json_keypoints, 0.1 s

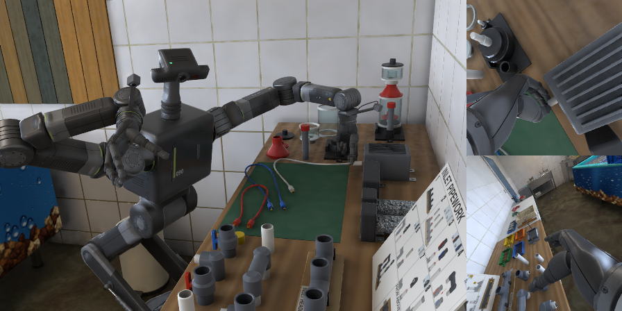R 364 -412 306, 87 -10 -49, -16 -99 -7, 96, tips 15 -12 123, 21 106 124, 4 106 125, -13 107 122, -28 104 102. L 510 419 43, 23 -51 -83, 31 -77 56, 4, tips 14 -35 124, 23 -56 124, 6 -51 126, -10 -40 61, -21 -40 55. Base. Camera 1102 -1052 669, -57 75 -35, 81 58 -7
{"right": {"points": [259.9, -400.2, 364.4, 373.1, -355.3, 310.3, 355.0, -469.6, 302.0], "thumb": [14.9, -12.0, 123.1], "index": [21.1, 105.6, 124.2], "middle": [3.9, 106.3, 125.3], "ring": [-12.6, 106.7, 121.6], "little": [-28.2, 104.4, 102.2]}, "left": {"points": [481.9, 479.7, 142.5, 513.6, 410.1, 49.4, 506.3, 428.2, 36.3], "thumb": [14.2, -35.3, 123.8], "index": [23.2, -56.5, 124.0], "middle": [6.2, -51.2, 125.8], "ring": [-9.7, -40.0, 60.7], "little": [-21.2, -39.8, 54.7]}, "base": [0.0, 0.0, 0.000]}

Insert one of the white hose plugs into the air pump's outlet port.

{"right": {"points": [259.8, -400.2, 364.4, 373.0, -355.4, 310.3, 354.9, -469.7, 302.0]}, "left": {"points": [483.7, 482.4, 142.9, 514.8, 414.0, 48.8, 508.6, 429.5, 37.7], "thumb": [18.4, -63.7, 110.6], "index": [21.4, -46.4, 119.8], "middle": [4.5, -35.2, 116.8], "ring": [-9.8, -40.1, 58.3], "little": [-21.0, -40.1, 53.2]}}
